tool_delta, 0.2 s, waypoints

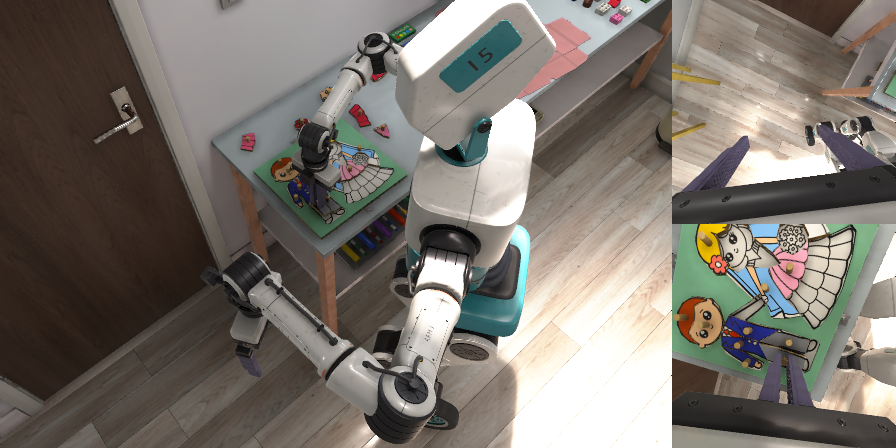R -74 1259 893, 0 100 0, 78 0 -63, 10. L -156 1038 410, 0 100 0, 28 0 96, 128. Base. Camera 1304, -2 84 54, 100 2 0

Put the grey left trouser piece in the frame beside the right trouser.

R500500503500500500490 L500500500 B500500500
